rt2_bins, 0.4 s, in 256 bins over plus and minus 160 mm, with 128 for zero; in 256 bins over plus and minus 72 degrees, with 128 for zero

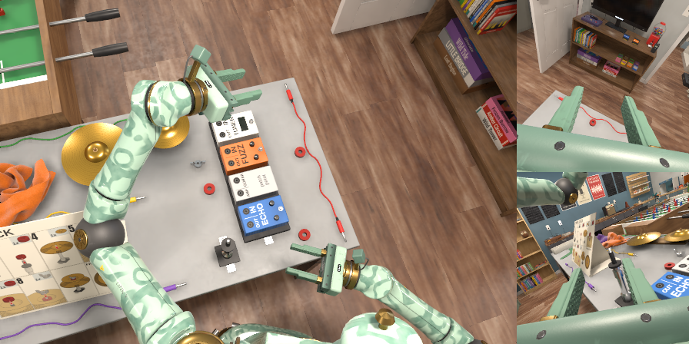R 323 77 193, 8 100 4, 99 -7 -13, 50. L 601 257 467, 61 -68 -41, -72 -69 6, 50. Base. Camera 117 215 1204, 38 -2 -93, 17 -98 8

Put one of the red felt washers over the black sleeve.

0 138 79 113 129 138 87 139 144 138 55 108 105 146 138 128 128 128
